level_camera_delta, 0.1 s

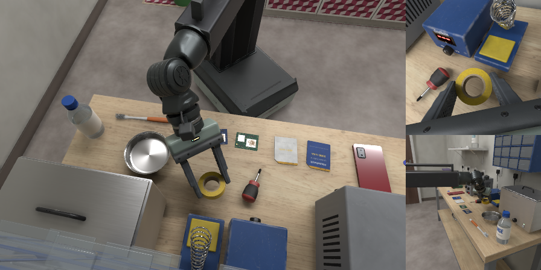R 6 555 150, 31 74 -60, -89 0 -46, 61. Camera 1515, -2 89 45, 100 3 0

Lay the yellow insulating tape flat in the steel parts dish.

R466484523491514496488
